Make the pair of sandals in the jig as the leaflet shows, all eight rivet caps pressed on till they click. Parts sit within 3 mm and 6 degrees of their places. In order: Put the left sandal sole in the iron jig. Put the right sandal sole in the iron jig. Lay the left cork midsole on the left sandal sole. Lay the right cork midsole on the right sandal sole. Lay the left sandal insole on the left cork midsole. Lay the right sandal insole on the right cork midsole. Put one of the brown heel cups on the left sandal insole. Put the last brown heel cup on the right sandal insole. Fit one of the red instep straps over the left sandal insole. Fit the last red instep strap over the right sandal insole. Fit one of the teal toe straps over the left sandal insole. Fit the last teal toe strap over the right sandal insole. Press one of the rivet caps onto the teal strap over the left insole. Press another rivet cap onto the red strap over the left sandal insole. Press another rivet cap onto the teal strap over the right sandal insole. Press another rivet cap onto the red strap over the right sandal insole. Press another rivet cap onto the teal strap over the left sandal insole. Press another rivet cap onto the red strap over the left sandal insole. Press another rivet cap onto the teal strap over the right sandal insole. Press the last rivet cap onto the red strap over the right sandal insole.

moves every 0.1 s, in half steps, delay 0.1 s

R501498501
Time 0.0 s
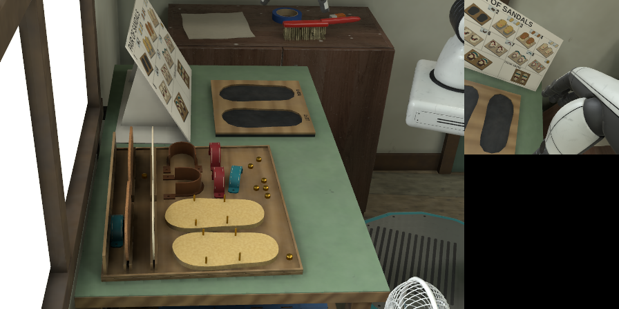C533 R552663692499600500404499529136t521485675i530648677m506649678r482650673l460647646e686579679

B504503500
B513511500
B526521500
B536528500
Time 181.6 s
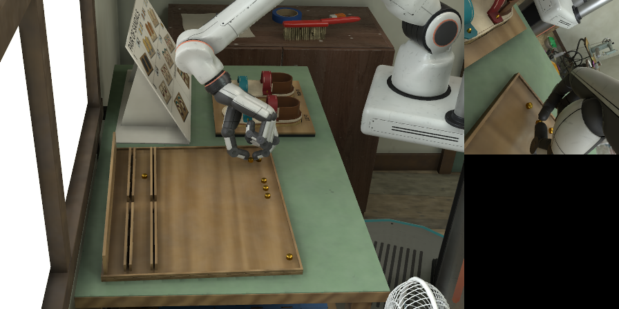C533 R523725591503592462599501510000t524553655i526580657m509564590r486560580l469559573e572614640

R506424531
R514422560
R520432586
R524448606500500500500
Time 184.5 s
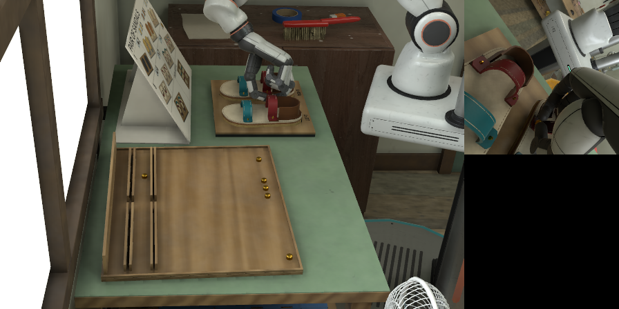C533 R537723659502593464600501509000t524553655i526580657m509564589r486560580l469559572e584597670

hold
hold
hold
R503502500
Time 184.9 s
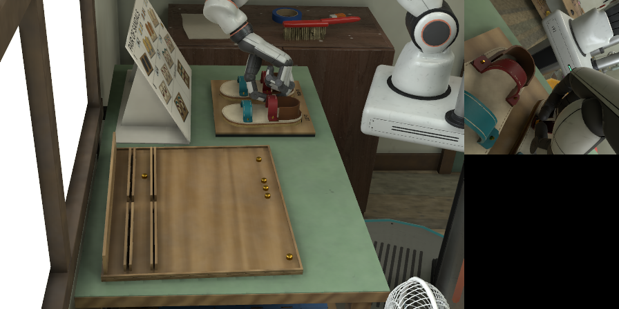C533 R537723659502593464600501509000t524553655i526580657m509564589r486560580l469559572e583597670

R503508500
R503512500
R501514501
hold
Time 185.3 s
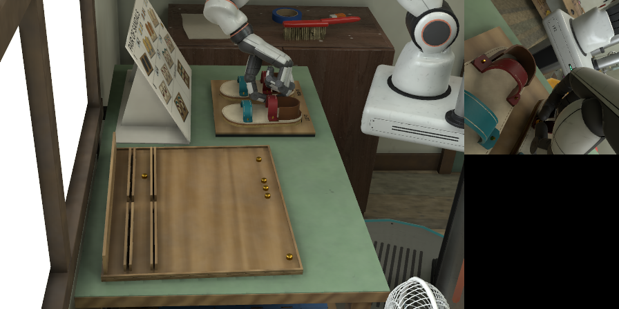C533 R537724659502593464600501509000t524553654i526580656m509564589r486560580l469559572e583597670

hold
R503504500t503513494i503487494m500499501r500500501l500500501
R503498500i502488494
R501494501t501504498i501496498m500500501r499500500
R503494503499500499500t499500500i499501500m500501499r500500499l500500499
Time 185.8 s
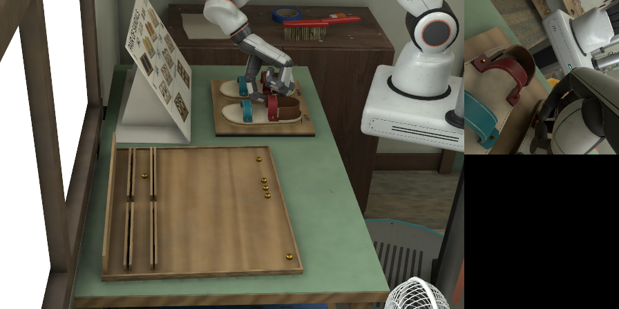C533 R537724659502593464600501509000t524553655i526580657m509564590r486560581l469559573e583597670

Rt500498500i500502500
R501494501i500503500
Rt500496500i499505500m500499502r500499502l501499502
R503492500m500499508l501498505
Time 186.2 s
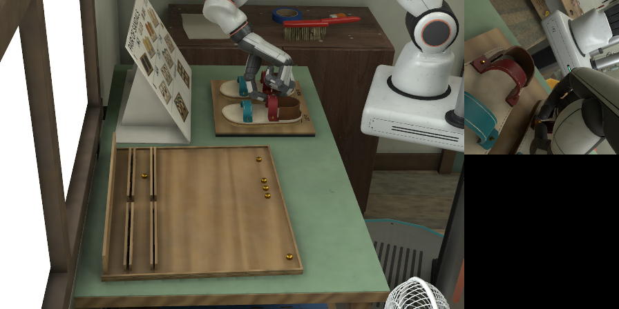C533 R537723659503593464600501509001t524551655i526582657m509564589r486560580l468559572e583597670

R503474500m500499508r500498508l500499505
R501452493m499500509r500499506l500499505
R499434472501494501500m499501505l500500504
R497426448503488500500m500500503r500500503
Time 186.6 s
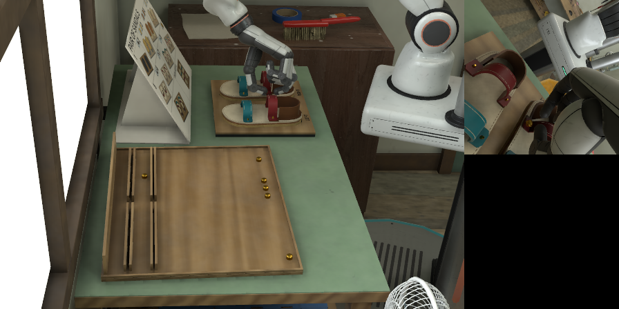C533 R537716657502593464600501510005t524548655i525586657m509563600r486558587l469557579e586595670

R495438418506482500500t501500500m500500503r500500503l501500502
R495456395506476500500r500500503l501500502
R494474381506470500500m500500503r500500503
R494486378506468500500r500500503l500499502
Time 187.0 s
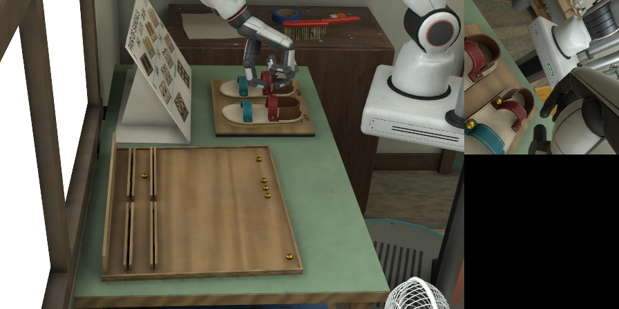C533 R536703636508595469596501528005t525548655i525586657m509563603r486558591l469557582e590593658

R493494377507468501500m500499502r500499502
R493498377506468503500
R494500378504468504500l501499501
R496500380503468506500
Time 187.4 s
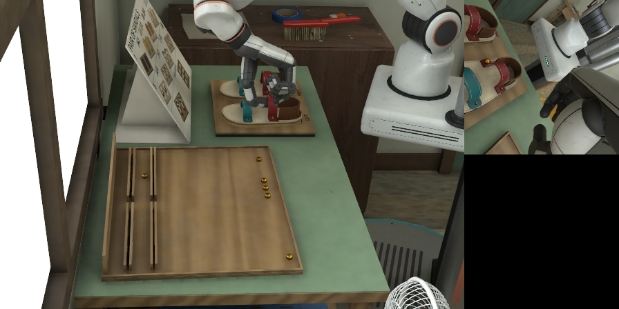C533 R534703609514596478587499550004t525548655i525586657m509562605r486557593l469556584e585600643

R496502377503468506500
R496510380503468506500
R494522384503470506500
R494536390503472506500
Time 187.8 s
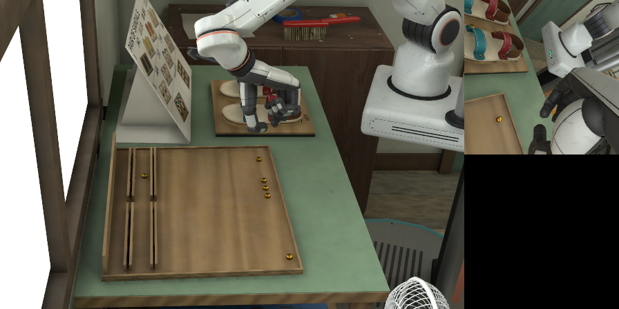C533 R533705584516598485572499569004t525548655i525586657m509562605r486557594l470556584e582613625

R495558410502478504500
R497572436499486504500
R498568465
R498550487
